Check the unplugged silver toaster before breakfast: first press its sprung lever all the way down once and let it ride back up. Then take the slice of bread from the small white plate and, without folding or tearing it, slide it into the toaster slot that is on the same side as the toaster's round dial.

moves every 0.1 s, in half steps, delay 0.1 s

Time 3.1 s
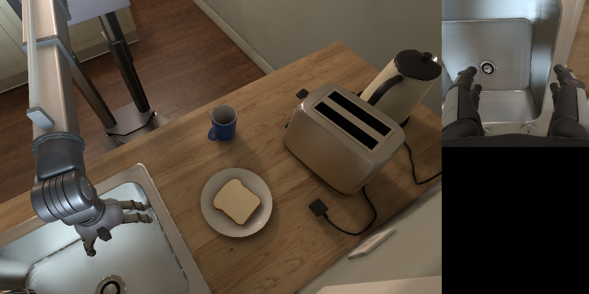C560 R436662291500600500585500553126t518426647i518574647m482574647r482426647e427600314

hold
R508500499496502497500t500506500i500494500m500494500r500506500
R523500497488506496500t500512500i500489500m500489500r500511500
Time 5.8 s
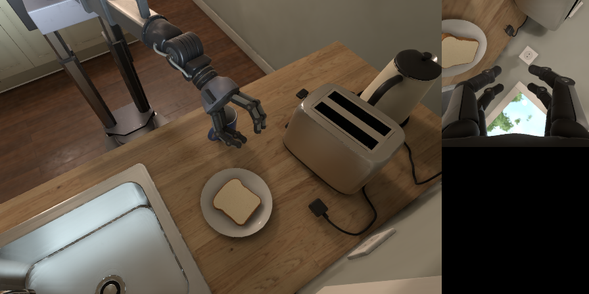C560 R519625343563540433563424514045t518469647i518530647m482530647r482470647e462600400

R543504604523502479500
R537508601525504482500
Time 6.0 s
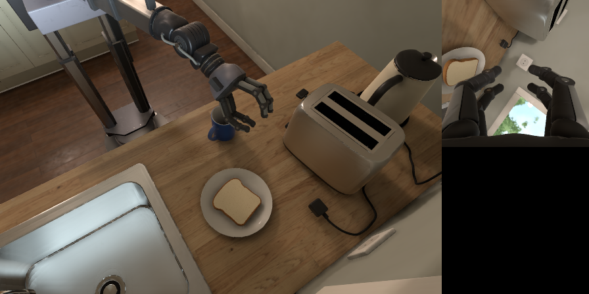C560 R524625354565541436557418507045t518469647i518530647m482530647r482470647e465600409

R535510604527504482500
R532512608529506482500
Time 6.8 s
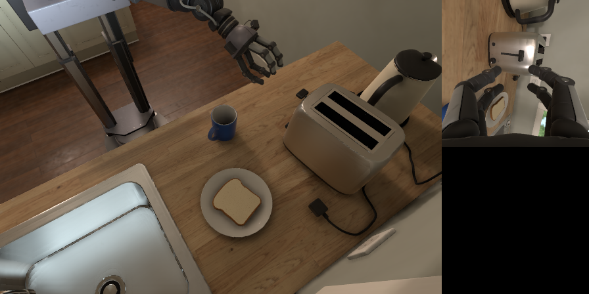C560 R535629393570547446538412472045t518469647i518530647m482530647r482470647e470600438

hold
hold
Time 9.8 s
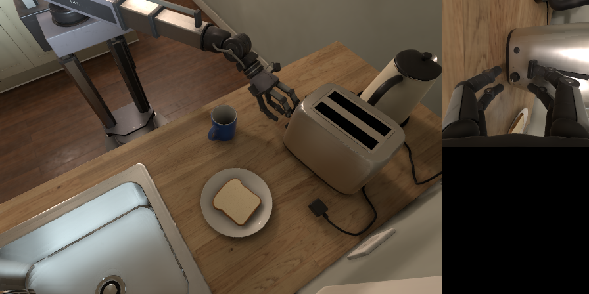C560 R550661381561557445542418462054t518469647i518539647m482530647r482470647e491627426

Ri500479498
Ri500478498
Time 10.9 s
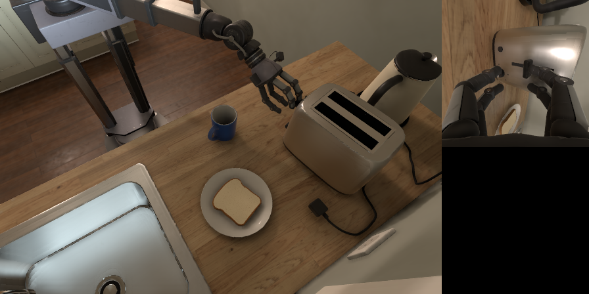C560 R551648380561556444542417462044t518469647i518529647m482530647r482470647e491613426

R498452500e498456500
R498454502i500483495e498456500
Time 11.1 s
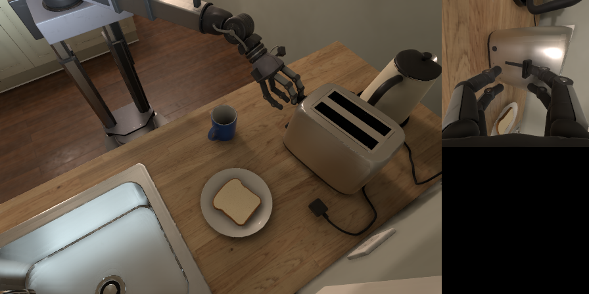C560 R551643380561556444542417462041t518469647i518526646m482530647r482470647e491608426

R498456502i500486496e500456500
R500464502i500490497e503456496
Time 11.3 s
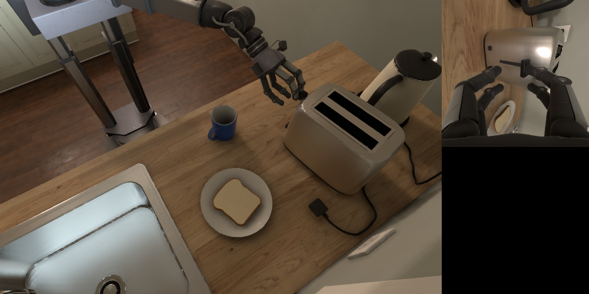C560 R550638380561557445542418462035t518469647i518520645m482530647r482470647e491604426

R500480500i500495498e503472496
Ri500511503
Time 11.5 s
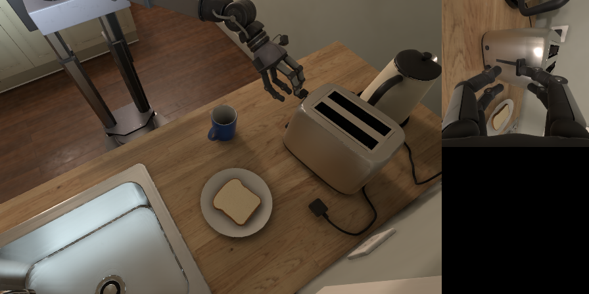C560 R550636380560558445543419461029t518469647i518514643m482530647r482470647e492600426

R500502500i500515504
Ri500514503
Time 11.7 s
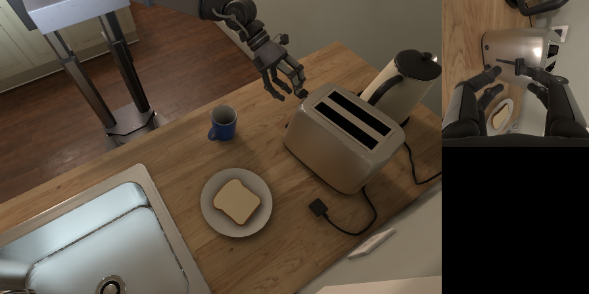C560 R550636380560558445543419461037t518469647i518522645m482530647r482470647e492600426

Ri500508501
hold
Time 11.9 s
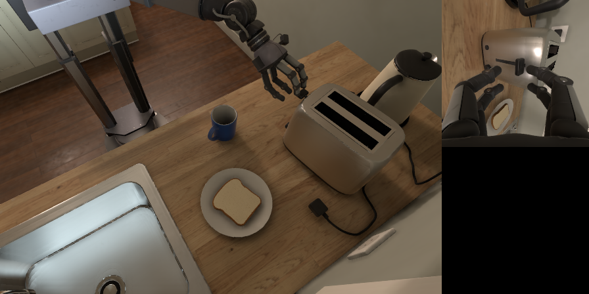C560 R550636380560558445543419461043t518469647i518528646m482530647r482470647e492600426

R487496504503500496500
R466492511503500490500i500501500
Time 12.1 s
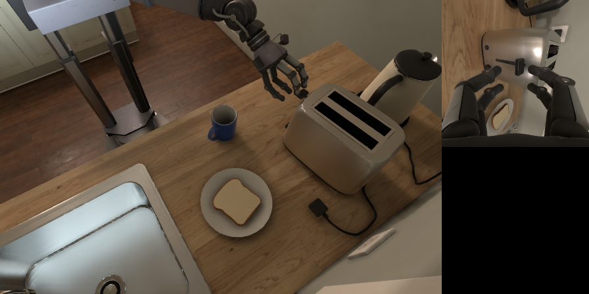C560 R550636381561558445542418460044t518469647i518530646m482530647r482470647e490600426

R444486510509502483500
R427482501514502474500
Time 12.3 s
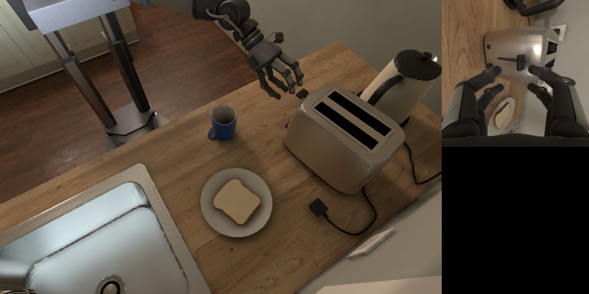C560 R544634382564556447537417458045t518469647i518530646m482530647r482470647e483600427

R431482477521502471500
R447486449524502473500
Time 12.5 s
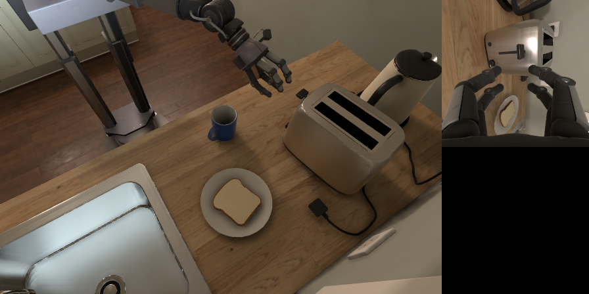C560 R536632380569552450528417451045t518469647i518530646m482530647r482470647e472600424

R464490428528502476500
R471492415530502478500
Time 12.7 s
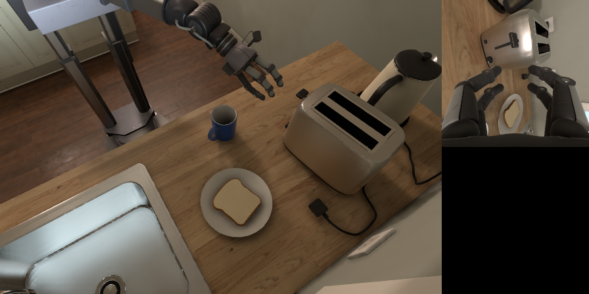C560 R532631373574550455520420443045t518469647i518530646m482530647r482470647e467600415

R475494409529500480500
R479494410531500482500
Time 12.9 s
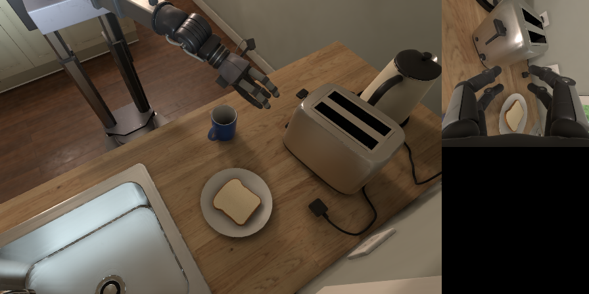C560 R529630361578549462513427432045t518469647i518530646m482530647r482470647e463600404

R482496408533500483500
R483498410535500485500
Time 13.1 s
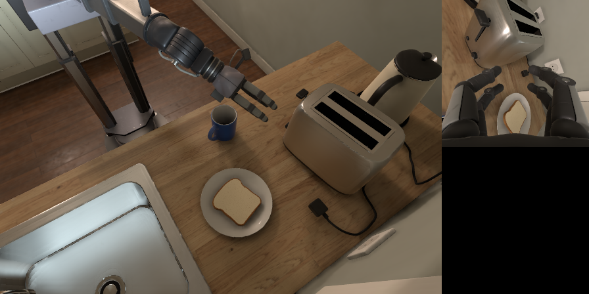C560 R527630353581549466509434426045t518469647i518530646m482530647r482470647e460600392

R489500415534500487500
R490502418536500489500
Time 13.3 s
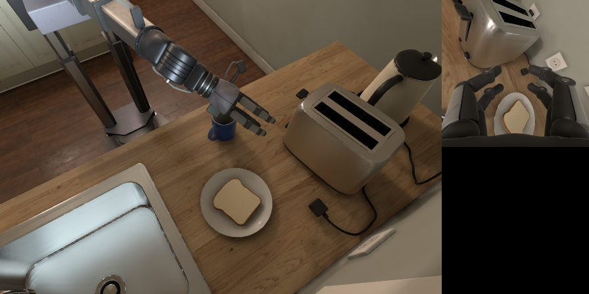C560 R526630344583549473506443418045t518469647i518530646m482530647r482470647e458600380

R494504422537500494500
R497506427535500495500
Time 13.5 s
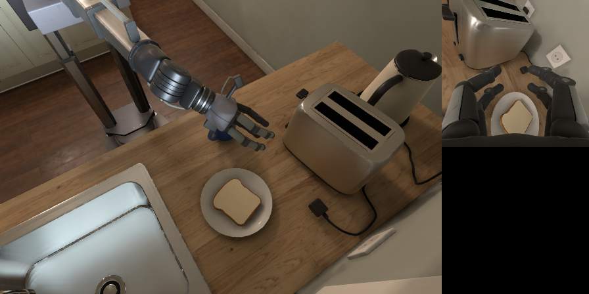C560 R525631336585549480505455411045t518469647i518530646m482530647r482470647e457600368

R501508429537502498500
R504510432536502501500
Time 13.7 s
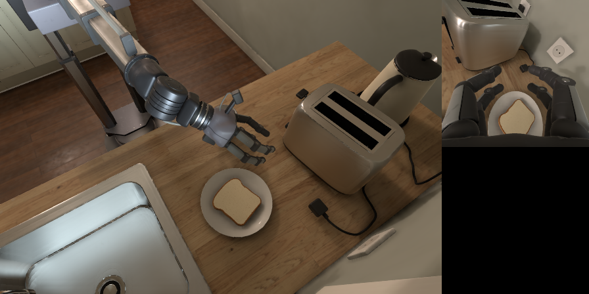C560 R525631328585551486504468405045t518469647i518530646m482530647r482470647e458600357

R506512434536502503500
R506514434536502505500
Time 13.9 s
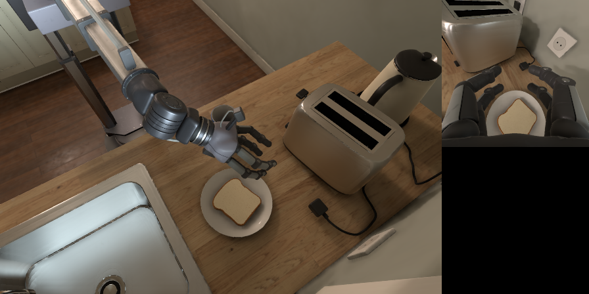C560 R526633321585553493503481402045t518469647i518530646m482530647r482470647e459600346

R506512444531502507500
R505510456525502506500
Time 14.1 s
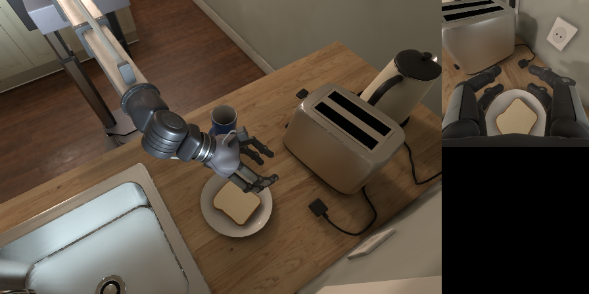C560 R526634315583555499503493400045t518469647i518530646m482530647r482470647e461600337

R502506474516502504500
R502502490
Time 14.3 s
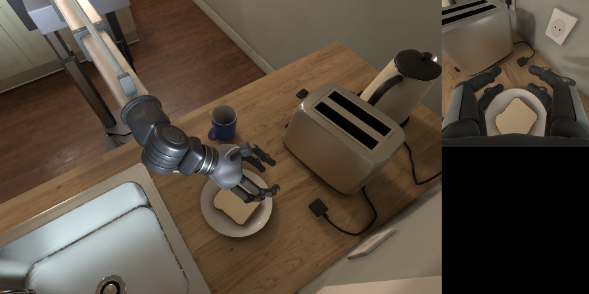C560 R527635312582557502502500400045t518469647i518530646m482530647r482470647e462600331

hold
hold
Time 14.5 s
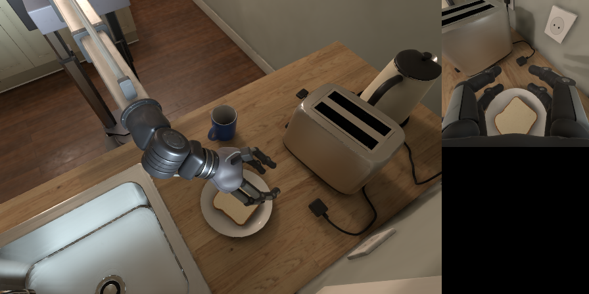C560 R527635312582557502502500400045t518469647i518530646m482530647r482470647e462600331

hold
R500504500
R500514500e500514500
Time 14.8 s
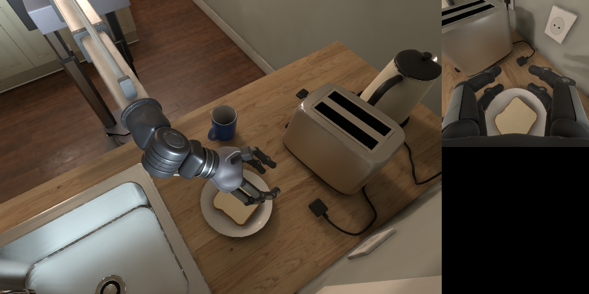C560 R527635312582557502502500400045t518469647i518530646m482530647r482470647e462600331

R500530500e500530500
R500544500e502540500
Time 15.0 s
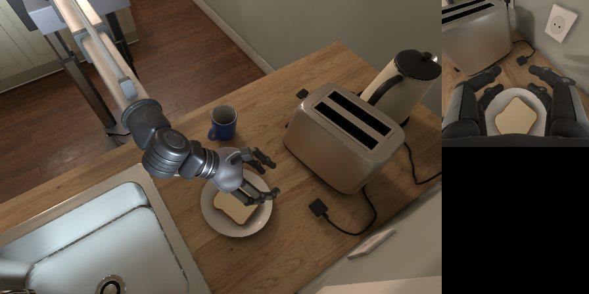C560 R527637312582557502502500400045t518469647i518530646m482530647r482470647e462603331

R500556500e504546501
R500556500e506546501
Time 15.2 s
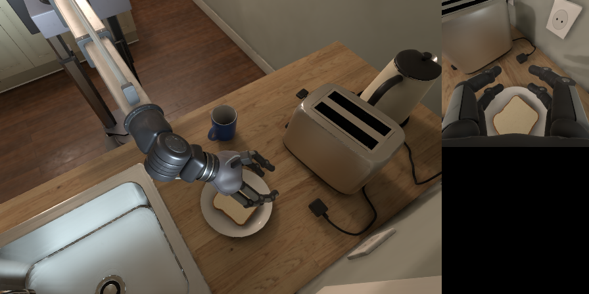C560 R527642312582557502502500400045t518469647i518530646m482530647r482470647e462608331

R502554500e504544501
R500550500e502544500
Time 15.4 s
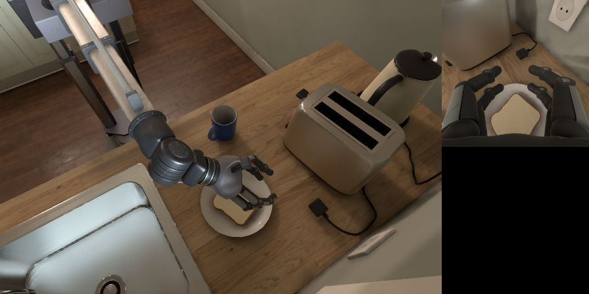C560 R527649312581558502502500400045t518469647i518530646m482530647r482470647e463613331

R500550500e500544500
R500550500e500544500
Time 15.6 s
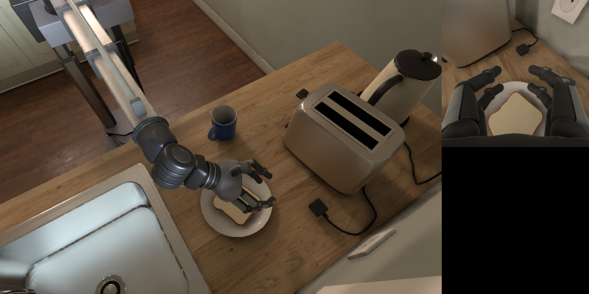C560 R527653312581558502502500400045t518469647i518530646m482530647r482470647e463618331

R500550500e500544500
R500548500e500544500
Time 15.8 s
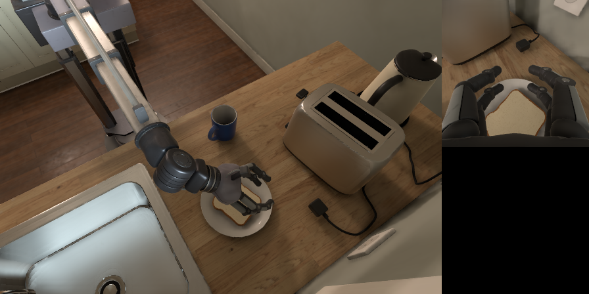C560 R527658312581558502502500400045t518469647i518530646m482530647r482470647e463623331

R500538500e496544499
R500522500e496528499
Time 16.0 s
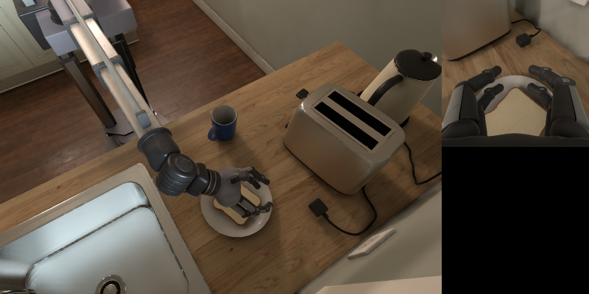C560 R527663312582558502502500400045t518469647i518530646m482530647r482470647e462628331

hold
hold
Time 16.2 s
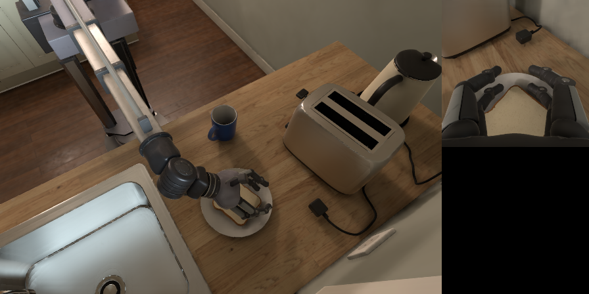C560 R527665312582557502502500400045t518469647i518530646m482530647r482470647e462629331

hold
hold
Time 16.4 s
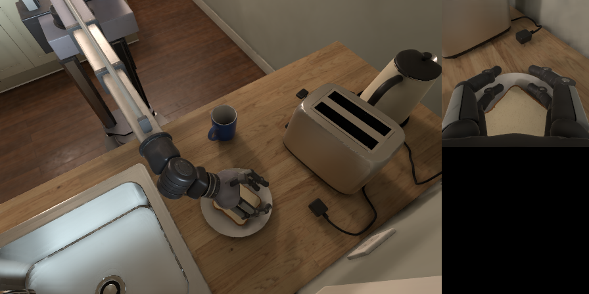C560 R527664312582557502502500400045t518469647i518530646m482530647r482470647e462629331

R502516498498500510500
R502528498500500516500
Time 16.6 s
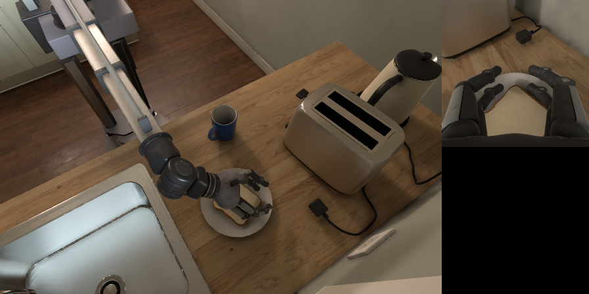C560 R527665312582557502502500400045t518469647i518530646m482530647r482470647e463629331

R490522498500500514500
R474510498
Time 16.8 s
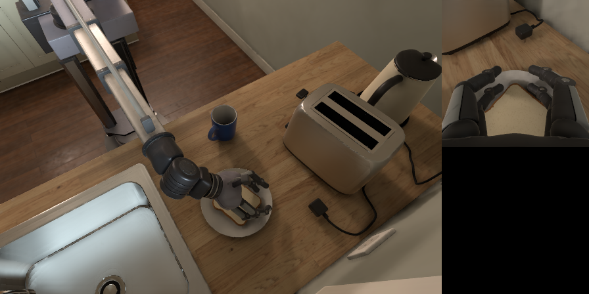C560 R527668312578563502502500400045t518469647i518530646m482530647r482470647e464629331

R466502499
R464502501
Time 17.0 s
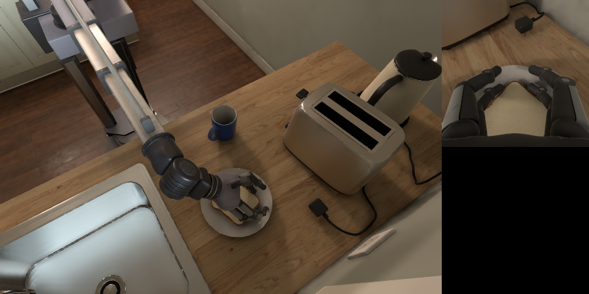C560 R523668312577564502502500400045t518469647i518530646m482530647r482470647e461629331

R464502501
R466500499
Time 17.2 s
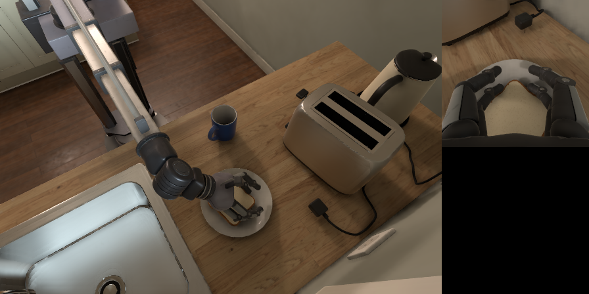C560 R519669312577564502502500400045t518469647i518530646m482530647r482470647e458629332

R466500497
R466500499
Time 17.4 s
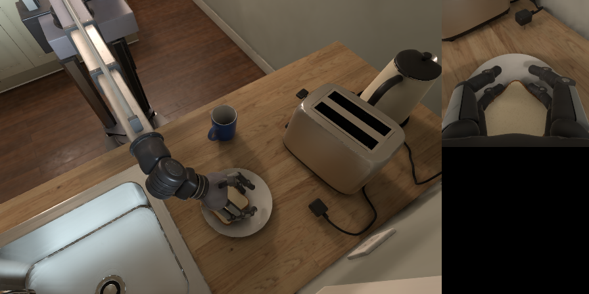C560 R516669312577564502502500400045t518469647i518530646m482531647r482470647e454629332

R468500499
R468500499
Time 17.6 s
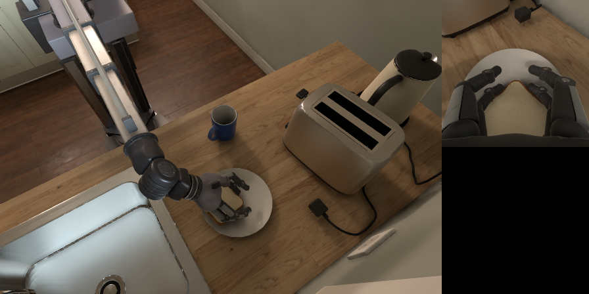C560 R512669312577564502502500400045t518469647i518530646m482531647r482470647e451629332

R472502500
R480502499
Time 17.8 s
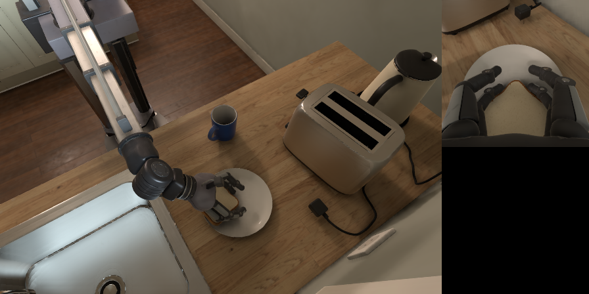C560 R508669311577564502502500400045t518469647i518530646m482531647r482470647e448629332

R492500501
R498500500
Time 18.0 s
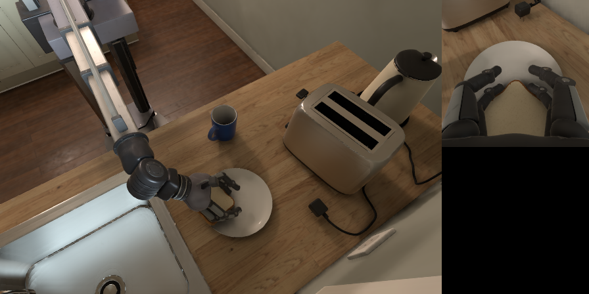C560 R507669311577564502502500400045t518469647i518530646m482531647r482470647e447629332

hold
hold
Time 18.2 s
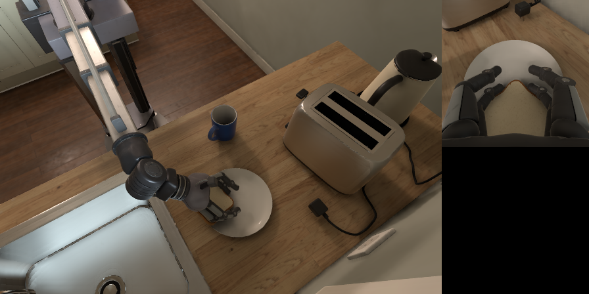C560 R507669311577564502502500400045t518469647i518530646m482531647r482470647e447629332

R502490500497498493500
R502478500492494487500
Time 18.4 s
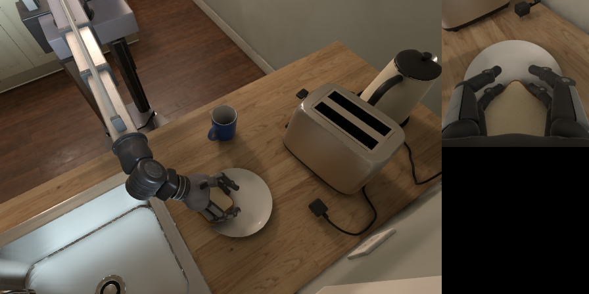C560 R507668311577564502502500400045t518469647i518530646m482531647r482470647e446629332

R498468502485488479500
R494464501479484477500
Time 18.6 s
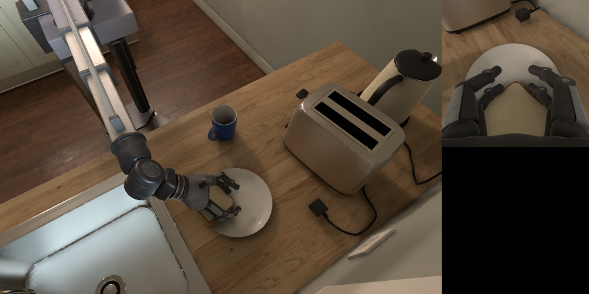C560 R507665311581559502505495400045t518469647i518530646m482531647r482470647e444629332

R488468500475480480500
R482474501470478483500
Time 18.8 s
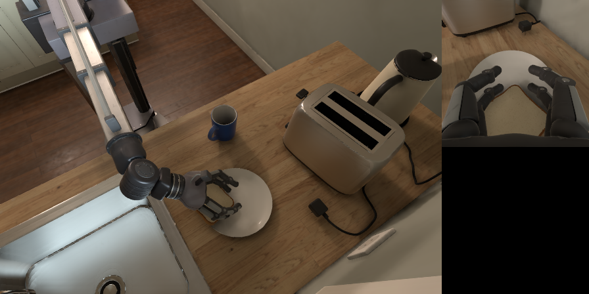C560 R506661312585552502511486402045t518469647i518530646m482531647r482470647e441629332

R477482503470478487500
R475486504469478491500
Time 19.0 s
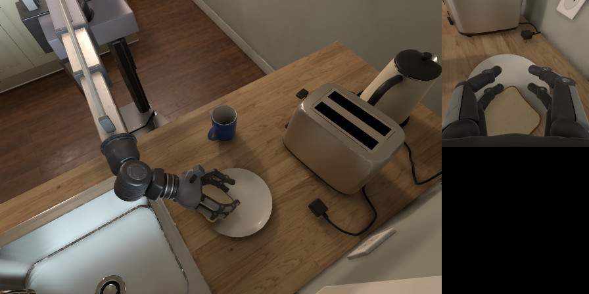C560 R504659312588548504518474405045t518469647i518530646m482531647r482470647e438629331

R475490502469480491500
R473490502467478491500
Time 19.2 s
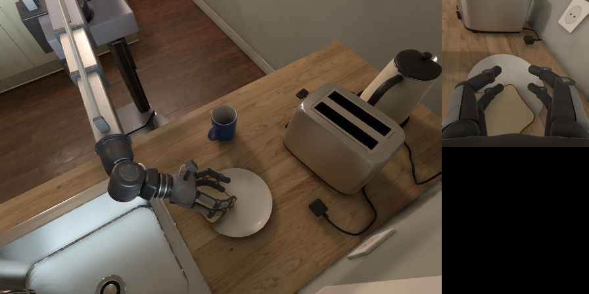C560 R502657312589546506525463410045t518469647i518530646m482531647r482470647e435629331

R471492504467478493500
R471494502467480493500
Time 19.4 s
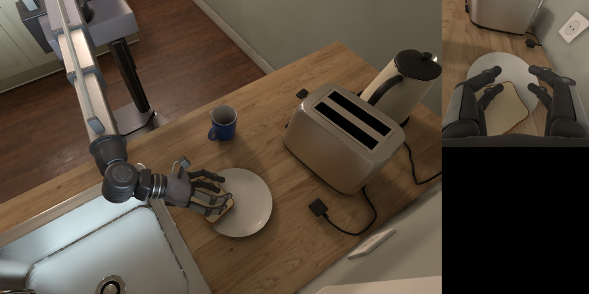C560 R498656313590544508532449420045t518469647i518530646m482531647r482470647e432629330

R471492502467480493500
R471492502469480493500
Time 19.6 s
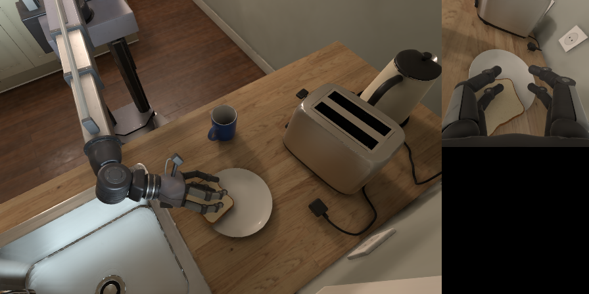C560 R495656313590543509535441427045t518469647i518530646m482531647r482470647e429629330

R471494502467480493500
R469494501467480493500
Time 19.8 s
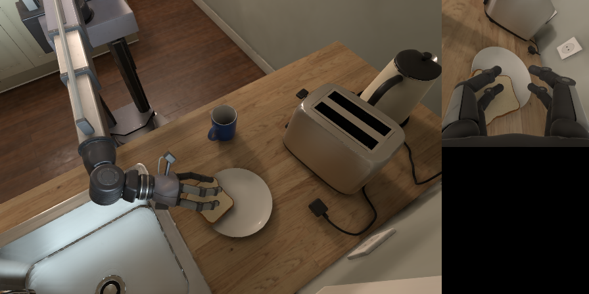C560 R492655313590541510538432438045t518469647i518530646m482531647r482470647e426629329

R469494501467482493500
R468496499467482493500
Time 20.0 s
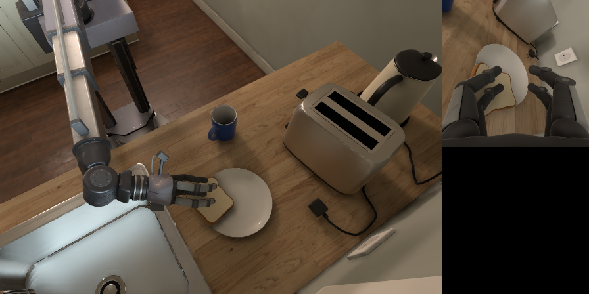C560 R489654313591540512540423450045t518469647i518530646m482531647r482470647e423629329

R468496499467482493500
R468498499467482493500
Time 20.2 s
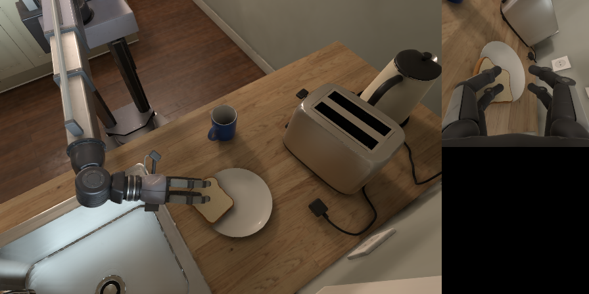C560 R485654313591539513541417463045t518469647i518530646m482531647r482470647e419629328

R464500497464484495500
R462502494464484495500
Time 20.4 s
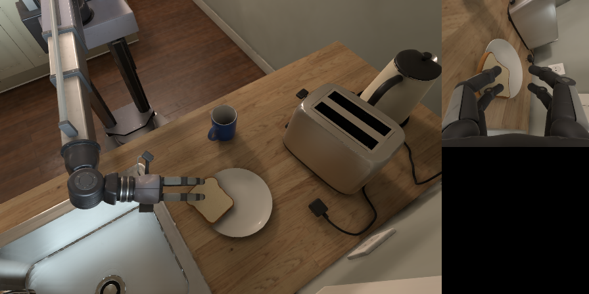C560 R482653313591539514541412477045t518469647i518530646m482531647r482470647e416629328

R462508494464484499500
R466520495467486505500
